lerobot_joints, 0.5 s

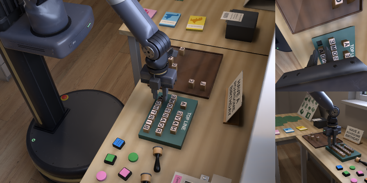R joints 15 62 75 0 43 75, 560 -135 50, 1 0 -100, 100 -1 1, 25. Torso joints 547. Base. Camera 850 -839 869, -33 62 -72, 92 37 -10
{"j1.pos": 15.2, "j2.pos": 62.0, "j3.pos": 74.9, "j4.pos": 0.3, "j5.pos": 42.7, "j6.pos": 74.9, "grip.pos": 23, "t1.pos": 547.4, "forward.pos": 0.0, "left.pos": 0.0, "turn_left.pos": 0.0}

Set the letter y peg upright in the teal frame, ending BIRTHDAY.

{"j1.pos": 8.9, "j2.pos": 56.6, "j3.pos": 80.5, "j4.pos": 0.4, "j5.pos": 42.6, "j6.pos": 57.6, "grip.pos": 23, "t1.pos": 547.4, "forward.pos": -0.1, "left.pos": 0.0, "turn_left.pos": 0.0}
